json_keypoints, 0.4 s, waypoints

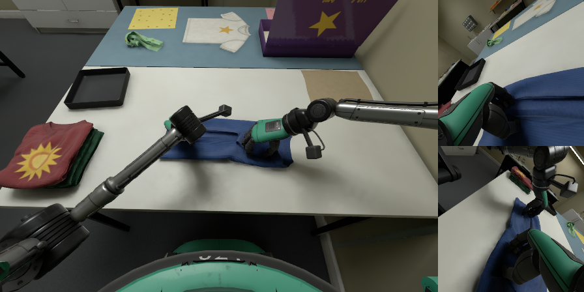R 416 -122 800, 0 2 -100, 16 99 2, 31, tips 15 24 124, 21 70 126, 5 70 125, -13 71 122, -28 72 109. L 477 102 798, 3 1 -100, -89 -46 -3, 32, tips 16 -23 124, 21 -70 125, 4 -70 125, -12 -71 122, -28 -73 109. Base. Head 0 51. Camera 120 0 1298, 54 0 -84, 0 -100 0
{"right": {"points": [415.3, -124.7, 919.6, 411.5, -147.0, 799.0, 419.8, -96.6, 800.2], "thumb": [15.3, 23.8, 124.3], "index": [20.8, 69.9, 125.7], "middle": [4.6, 69.9, 124.9], "ring": [-12.6, 70.5, 121.9], "little": [-27.6, 72.4, 108.9]}, "left": {"points": [473.6, 100.6, 918.0, 453.8, 89.7, 797.3, 500.1, 113.8, 798.8], "thumb": [15.6, -22.6, 124.4], "index": [20.8, -69.6, 125.4], "middle": [3.9, -70.0, 125.5], "ring": [-12.5, -70.8, 121.8], "little": [-27.7, -72.6, 109.4]}, "base": [0.0, 0.0, 0.000], "head": [0.001, 0.892]}

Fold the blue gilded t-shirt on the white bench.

{"right": {"points": [408.2, -117.1, 918.0, 402.4, -139.0, 797.5, 415.9, -90.0, 798.7], "thumb": [15.9, 23.9, 124.3], "middle": [4.2, 70.2, 125.4], "ring": [-12.8, 70.3, 121.9], "little": [-27.5, 72.6, 108.9]}, "left": {"points": [488.5, 101.8, 916.6, 469.5, 93.1, 795.9, 515.6, 111.6, 797.5], "thumb": [16.6, -24.9, 124.4], "index": [20.8, -70.1, 125.5], "ring": [-12.3, -70.1, 121.5], "little": [-27.8, -72.3, 109.2]}}
